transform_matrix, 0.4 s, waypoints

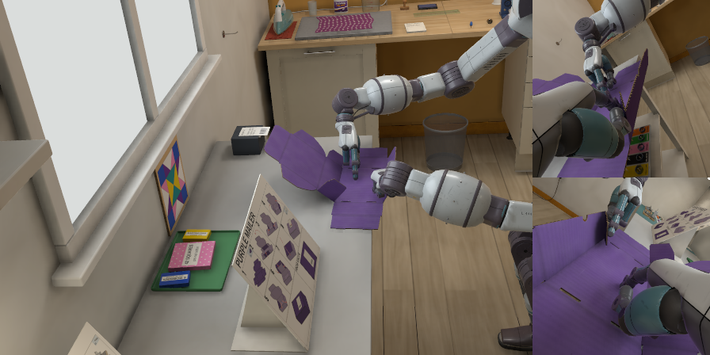R 669 -113 822, 1 15 -99, 3 99 15, 0, tips 44 96 118, 40 136 149, 7 50 81. L 563 156 844, 10 -26 -96, -33 90 -27, 0, tips 45 -96 117, 40 -140 149, 7 -50 80. Base. Camera 580 1923 1941, 17 -86 -48, -98 -13 -11
right matrix: -0.999 0.033 0.006 0.669 0.033 0.988 0.148 -0.113 -0.001 0.148 -0.989 0.822; gripper: 0.000; thumb: 0.044 0.096 0.118; index: 0.040 0.136 0.149; middle: 0.007 0.050 0.081
left matrix: -0.938 -0.333 0.099 0.563 -0.348 0.902 -0.256 0.156 -0.003 -0.275 -0.962 0.844; gripper: 0.000; thumb: 0.045 -0.096 0.117; index: 0.040 -0.140 0.149; middle: 0.007 -0.050 0.080
base: 0.000 0.000 0.000

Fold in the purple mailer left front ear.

right matrix: -0.999 0.043 0.012 0.670 0.044 0.995 0.091 -0.117 -0.008 0.092 -0.996 0.810; thumb: 0.044 0.095 0.118; index: 0.036 0.121 0.154; middle: 0.007 0.050 0.080
left matrix: -0.938 -0.332 0.096 0.574 -0.346 0.902 -0.259 0.168 -0.001 -0.276 -0.961 0.845; thumb: 0.045 -0.096 0.118; index: 0.041 -0.138 0.149
